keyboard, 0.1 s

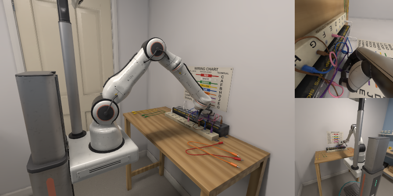R 471 362 1000, 80 53 29, -34 -1 94, 0, tips 24 54 155, 26 78 158, 9 61 105, -14 57 93, -31 55 85. Base. Camera 472, 0 24 97, 100 -1 0

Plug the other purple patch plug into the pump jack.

> thumb 1 9 -3 index 2 -9 -4 middle 0 -1 -2 ring 0 0 -2 little 1 1 -2
